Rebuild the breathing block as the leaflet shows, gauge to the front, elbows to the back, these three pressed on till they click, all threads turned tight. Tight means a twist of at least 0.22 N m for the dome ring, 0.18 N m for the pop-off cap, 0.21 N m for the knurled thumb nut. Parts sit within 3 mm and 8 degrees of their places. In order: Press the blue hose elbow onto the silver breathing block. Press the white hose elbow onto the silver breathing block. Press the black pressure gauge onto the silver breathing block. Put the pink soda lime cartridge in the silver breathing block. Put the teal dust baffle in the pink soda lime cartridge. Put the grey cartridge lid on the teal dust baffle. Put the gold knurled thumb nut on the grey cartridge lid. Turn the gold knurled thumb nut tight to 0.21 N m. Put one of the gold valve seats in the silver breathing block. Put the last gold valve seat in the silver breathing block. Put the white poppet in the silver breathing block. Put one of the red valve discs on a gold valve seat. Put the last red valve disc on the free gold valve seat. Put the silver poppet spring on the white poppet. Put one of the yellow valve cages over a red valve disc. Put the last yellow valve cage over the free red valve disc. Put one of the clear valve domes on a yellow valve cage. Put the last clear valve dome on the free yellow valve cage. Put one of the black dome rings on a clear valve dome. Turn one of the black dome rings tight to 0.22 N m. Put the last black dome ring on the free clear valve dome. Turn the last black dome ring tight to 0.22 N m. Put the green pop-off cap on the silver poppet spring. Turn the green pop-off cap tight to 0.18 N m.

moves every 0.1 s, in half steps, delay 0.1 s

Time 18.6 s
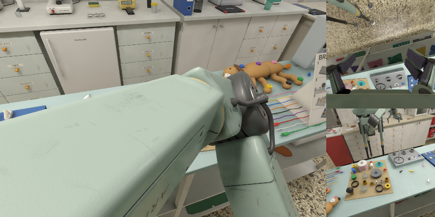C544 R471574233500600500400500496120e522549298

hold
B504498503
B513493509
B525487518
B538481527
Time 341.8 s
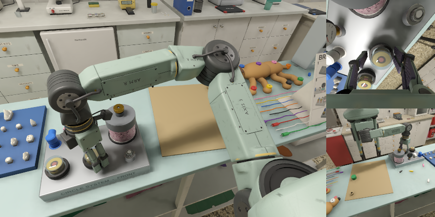C544 R450623321500600500574500433069e534562355

R500500500500430500500
R500500500501406502500e491536512
R499500498501396502500
R499502498500392500500
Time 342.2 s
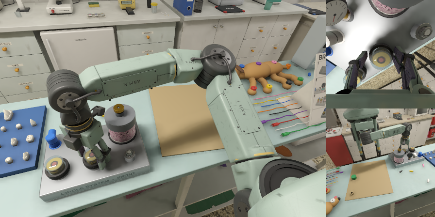C544 R450623321500600500596500472069e533566357

R500502500500394500500
R500500500500392500500
R501500502501390502500e491536508
R500500500500392500500
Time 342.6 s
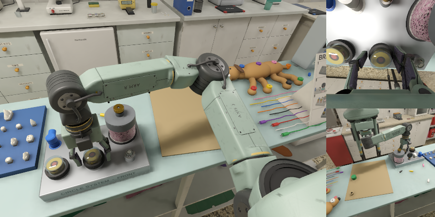C544 R449623321500600500588500548069e531573359

R500500500500394500500
R500500500500394500500e502494499
R502500499501390502500
R502500499501394502500
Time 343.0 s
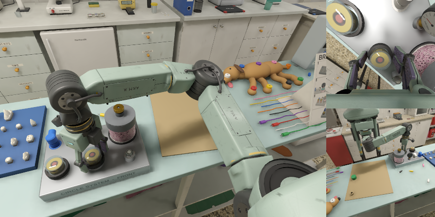C544 R449623321500600500528500596069e530578360

R500500500500394500500e502494499
R498500501500392500500
R500498500500392500500
R500502500500392500500e502494499
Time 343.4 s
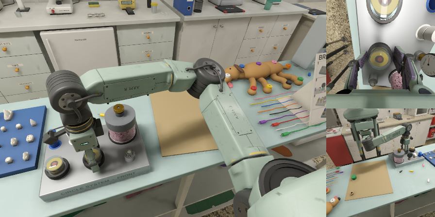C544 R450623321500600500452500588069e530577360

R500502500500392500500
R502498499500392500500
R500500500500392500500e500500500
R498502501501394502500e503488498
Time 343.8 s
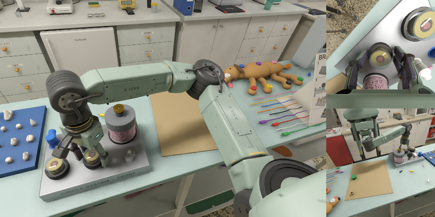C544 R450623321500600500404500528069e530579360

R500500500501394502500
R500498500500390500500e500500500
R500500500500392500500e502494499
R500500500500392500500
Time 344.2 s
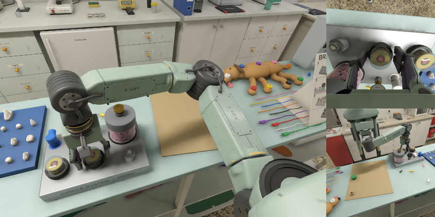C544 R450623321500600500412500453069e530578360

R500500500500408500500e498506501
R500500500500432500500e503488498
R500500500500462500500e507476496
R500500500500484500500
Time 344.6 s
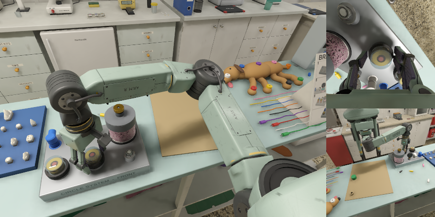C544 R450623321500600500459500409069e530577360

hold
R500500500500500500487
hold
hold
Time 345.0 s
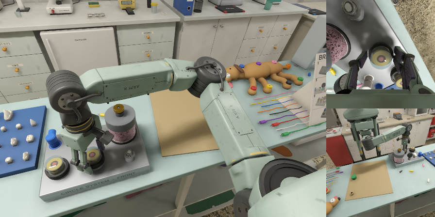C544 R449623321500600500465500406068e530576359

hold
hold
hold
R501500502502502499494
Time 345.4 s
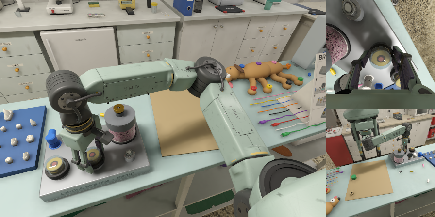C544 R449623321500600499465500406060e530576359

R501502502502518499500
R501502502500540500500
R500502500500570500500
R500502500502594499500
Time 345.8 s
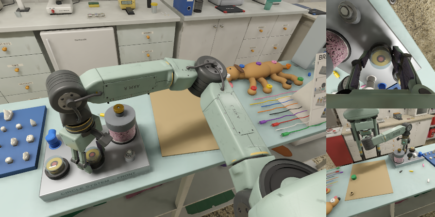C544 R450623321500600499453500412060e531575359

R500502500502604499500
R500502500500608500500
R500502500500608500500e503480494
R500502500501606497500e496496498
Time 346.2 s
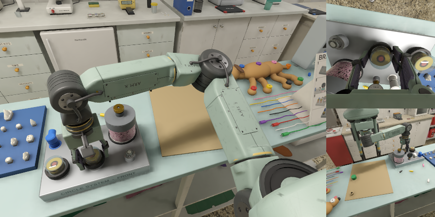C544 R450623321500600500406500465060e533569358

R500502500499608498500
R498502501499606498500e497500499
R498502501499608498500e496504500
R497502499499610498500e496504500
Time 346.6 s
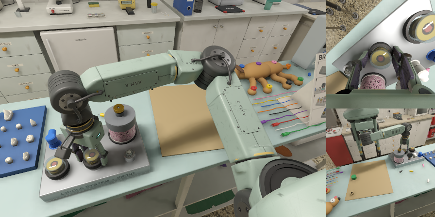C544 R450623321500600500408500540060e533567357

R497502499499610498500e496504500
R498502501499608498500
R497502502499606498500e496504500
R497502502499608498500e497506502
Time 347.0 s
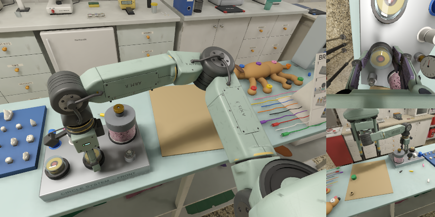C544 R450623321500600501465499594060e533566357

R497502502498608501500e498504501
R497502502498608501500e499508503
R497502502498608501500e501504502
R498502504498610501500e499510503
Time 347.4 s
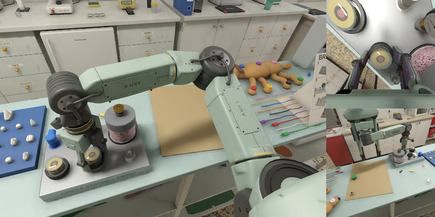C544 R450623321500600501540499592060e532567357

R498502504498606501500e501504502
R498502504500608500500e503498501
R498502504501608502500e501502502
R498502504501608502500e503500501
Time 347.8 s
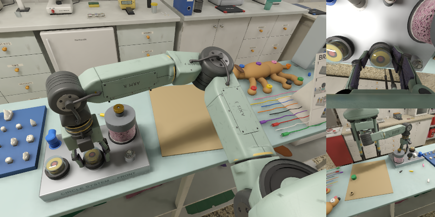C544 R450624321501600500593499536060e532567357

R498502504500610500500e502508503
R499502503500606500500e503502501
R500502504500592500500
R500502504500570500500
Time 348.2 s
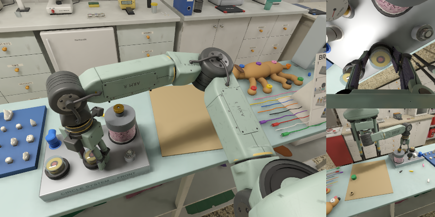C544 R450624321500600500592500460060e532568357

R499502503502540499500
hold
hold
R500500500500500500500
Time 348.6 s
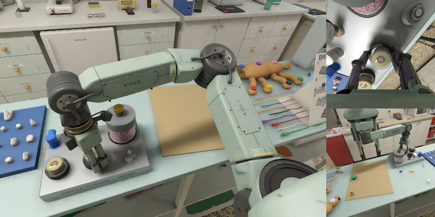C544 R450624321500600500573500432060e533564356

hold
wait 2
R500500500500500500510
R500500500500500500508
hold
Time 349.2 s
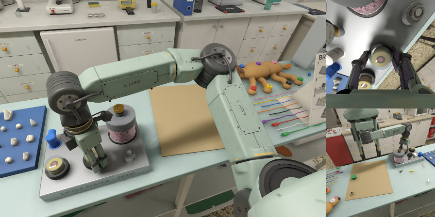C544 R450624321500600500573500432062e533564356

hold
hold
R501500502500486500500
R499500503500464500500
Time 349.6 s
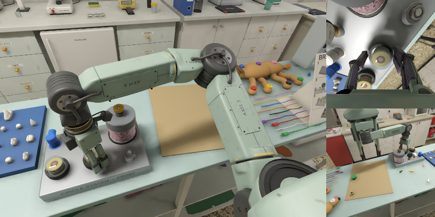C544 R450624321500600500573500432068e533564356

R499502503500436500500
R500502500500410500500
R500500500500396500500
R500500500501394502500
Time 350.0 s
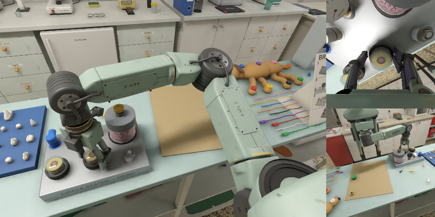C544 R450624321500600500597500477068e532568357

R500500500501390502500e494536510
R500500500500392500500
R500500500500392500500
R500500500500394500500
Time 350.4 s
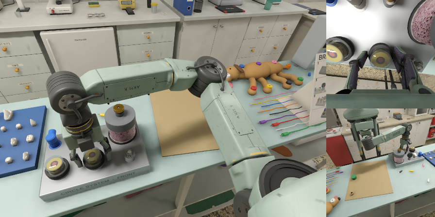C544 R449624321500600500585500553068e531575359

R500500500500392500500e498506501
R500500500500392500500
R500500500500392500500
R500500500500392500500e502492499
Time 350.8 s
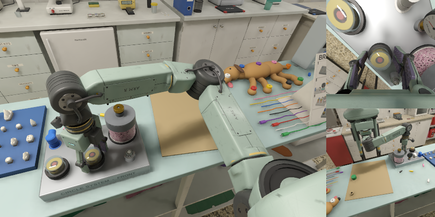C544 R450624321500600500522500597068e530578360

R500500500500392500500
R502500499501392502500
R500502500500394500500e504494500
R499500503500390500500e502484496
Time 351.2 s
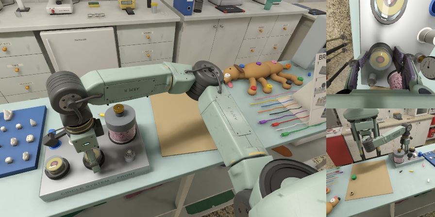C544 R450624321500600500446500584068e530579360

R500498500500394500500
R501500497500390500500e498506501
R500502500500390500500e502494499
R500500500500392500500
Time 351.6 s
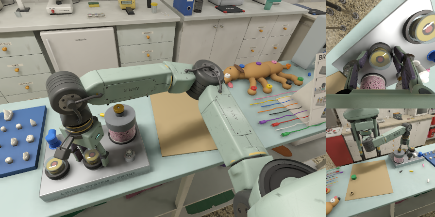C544 R450624321500600500402500522068e530578360

R500498500500392500500e500500500
R500500500500392500500e502494499
R500500500500390500500
R500500500500394500500e500500500
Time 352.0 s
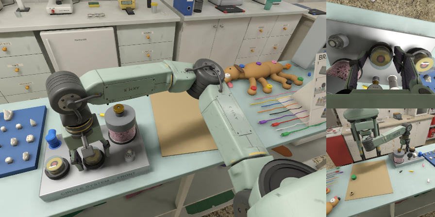C544 R450624321500600500416500446068e530577360

R500500500500406500500e503488498
R500500500500426500500
R500500500500456500500
R498500501500480500500
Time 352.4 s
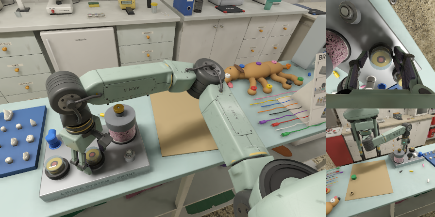C544 R450624321500600500462500407068e530577359

R500500500
R500500500500500500480
hold
R500500500
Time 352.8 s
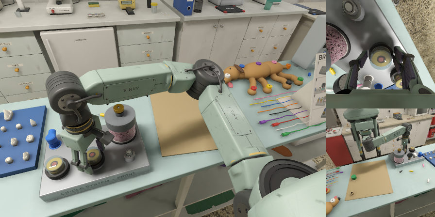C544 R450624321500600500466500406067e530578360

hold
hold
hold
hold
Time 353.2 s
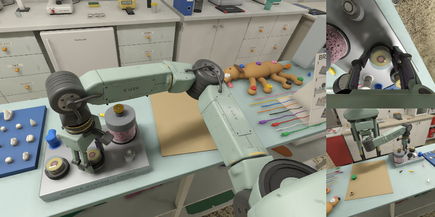C544 R449624321500600500466500406060e530578360

hold
hold
R501500502500514500500
R501500502500536500500
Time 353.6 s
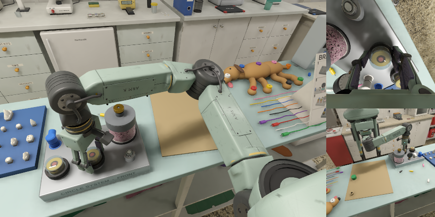C544 R449624321500600500465500406060e530578360

R501500502500564500500
R500502500500590500500
R500502500500606500500
R500502500500610500500
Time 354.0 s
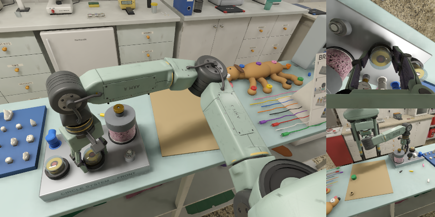C544 R450624321500600500423500436059e531575359

R500502500500608500500
R500502500500610500500
R500502500500612500500e502488496
R499502498500610500500
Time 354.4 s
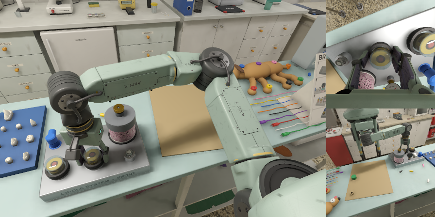C544 R450624321500600500401500511059e533568357

R497502499500610500500e497508502
R497502499500612500500e497506502
R497502499500612500500e499496498
R497502499500610500500e497502499
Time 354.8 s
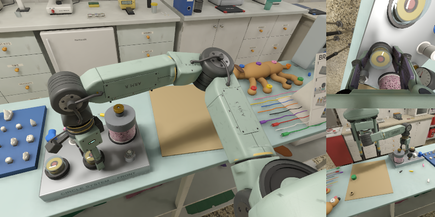C544 R450624321500600500438500579059e533568357

R497502502500612500500
R497502502500612500500e497506502
R497502502500610500500e497504502
R497502502500612500500e497506502
